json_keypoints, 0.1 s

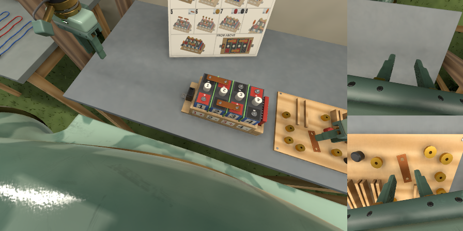R 381 -431 50, 0 0 -100, -22 97 0, 40. L 372 368 174, 0 0 -100, 13 99 0, 42. Base. Head 19 68. Camera 118 19 497, 36 12 -92, 32 -95 0
{"right": {"points": [380.4, -430.9, 169.6, 387.2, -460.1, 49.6, 374.0, -401.8, 49.6]}, "left": {"points": [372.3, 368.0, 294.4, 376.6, 399.1, 174.4, 368.3, 337.3, 174.3]}, "base": [0.0, 0.0, 0.000], "head": [0.329, 1.179]}

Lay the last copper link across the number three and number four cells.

{"right": {"points": [380.6, -430.9, 166.2, 387.6, -460.1, 46.2, 374.3, -401.8, 46.2]}, "left": {"points": [372.6, 367.9, 294.2, 376.9, 399.1, 174.3, 368.5, 337.3, 174.2]}}
